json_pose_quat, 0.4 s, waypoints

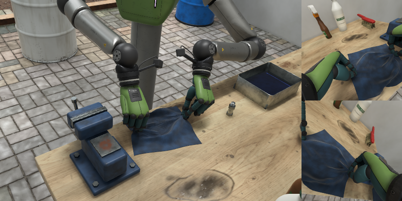R 640 184 929, 3 -4 -100, 75 67 -1, 0, tips 15 39 123, 16 55 124, 6 45 63, -10 43 56, -22 42 51. L 519 316 931, 27 -30 -91, -75 -66 -1, 0, tips 16 -36 126, 18 -49 125, 6 -44 64, -10 -41 58, -22 -41 52. Camera 1224 361 1518, -77 -19 -62, -30 95 9
{"right": {"position": [0.640, 0.184, 0.929], "rotation": [0.022, 0.408, 0.913, -0.014], "gripper": 0.000, "thumb": [0.015, 0.039, 0.123], "index": [0.016, 0.055, 0.124], "middle": [0.006, 0.045, 0.063], "ring": [-0.010, 0.043, 0.056], "little": [-0.022, 0.042, 0.051]}, "left": {"position": [0.519, 0.316, 0.931], "rotation": [0.082, 0.891, -0.403, 0.191], "gripper": 0.000, "thumb": [0.016, -0.036, 0.126], "index": [0.018, -0.049, 0.125], "middle": [0.006, -0.044, 0.064], "ring": [-0.010, -0.041, 0.058], "little": [-0.022, -0.041, 0.052]}}

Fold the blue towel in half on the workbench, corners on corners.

{"right": {"thumb": [0.016, 0.051, 0.118], "index": [0.018, 0.043, 0.119], "middle": [0.006, 0.045, 0.064], "ring": [-0.010, 0.043, 0.055]}, "left": {"gripper": 0.020, "thumb": [0.015, -0.022, 0.124], "index": [0.014, -0.074, 0.125], "middle": [0.006, -0.044, 0.073], "ring": [-0.010, -0.040, 0.066], "little": [-0.020, -0.038, 0.057]}}
